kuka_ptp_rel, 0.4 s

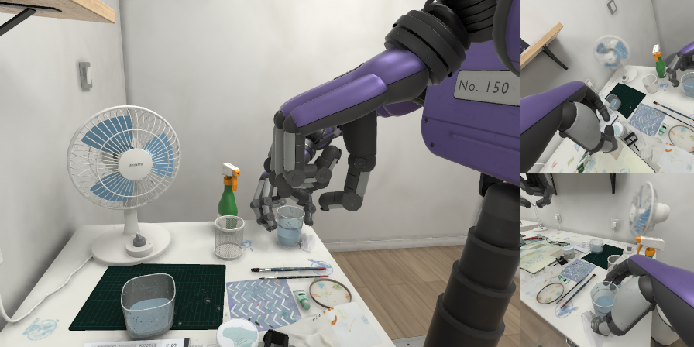R joints 23 64 -39 138 47 -49 65, 542 -202 825, -8 55 -83, 99 17 2, 100, tips 26 18 218, 42 145 219, 12 145 220, -17 71 115, -37 68 104. L joints 93 46 -73 129 68 -84 57, 637 167 1050, 0 2 -100, -91 42 0, 1, tips 30 -62 196, 34 -103 198, 8 -76 130, -17 -70 116, -38 -68 104. Torso joints 403. Camera 816 567 1247, -21 -92 -33, -98 19 7

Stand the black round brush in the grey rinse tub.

R: PTP_REL {A1 2.80, A2 4.73, A3 2.66, A4 1.21, A5 7.49, A6 0.39, A7 -0.91}
R: GRIP(100.5)
L: PTP_REL {A1 -6.54, A2 -2.51, A3 -3.39, A4 -1.83, A5 0.07, A6 13.08, A7 -19.22}
L: GRIP(0.9)
